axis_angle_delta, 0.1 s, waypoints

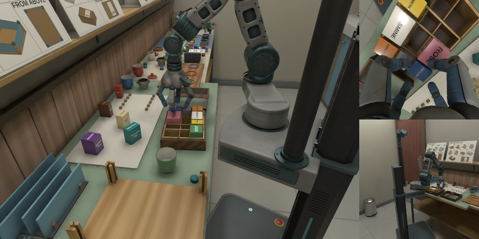R 435 2 97, 1 0 -100, 94 34 1, 68, tips 0 -43 158, 40 0 157, 0 44 158, -39 0 157. Base. Camera -85 760 600, 47 -70 -54, -84 -54 -2

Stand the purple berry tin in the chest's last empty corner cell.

position: 0.9 2.1 1.1; gripper: 6.6; thumb: 0.0 -0.1 0.0; index: 0.3 0.0 0.0; middle: 0.0 -0.2 0.0; ring: -0.3 0.0 0.0
base: 0.0 0.0 0.0
